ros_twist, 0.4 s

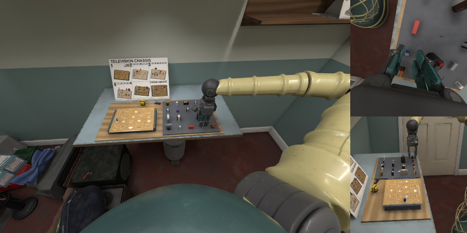R 508 -393 71, 1 1 -100, 94 -35 0, 30. Camera 124 -36 628, 63 -29 -72, -42 -91 0

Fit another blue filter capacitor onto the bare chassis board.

twist: {linear: {x: -0.004, y: -0.002, z: -0.001}, angular: {x: 0.00, y: 0.00, z: 0.00}}
gripper: {position: 0.030}
